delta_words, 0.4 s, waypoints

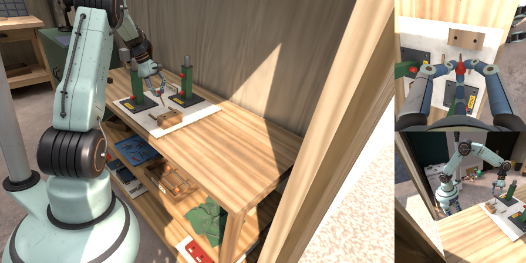R -154 476 981, 37 93 -6, -87 33 -35, 15, tips 0 -15 146, 14 8 146, -13 8 146. Base. Camera 630, 3 57 82, 100 -5 0

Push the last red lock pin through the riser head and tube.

R left 63 up 4 away 10 tipnear 4 ccw 18 tipright 20 open 1t500523486i470483477m529482478
